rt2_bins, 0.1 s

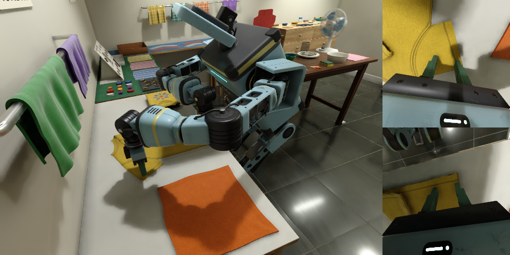R 312 144 800, 0 0 -100, -1 100 0, 41. L 609 228 800, -2 0 -100, 0 100 0, 41. Base. Camera 586 809 1349, -25 -79 -56, -94 33 -5

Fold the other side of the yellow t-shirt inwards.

0 128 128 128 128 128 128 160 128 128 128 128 128 128 160 128 128 128
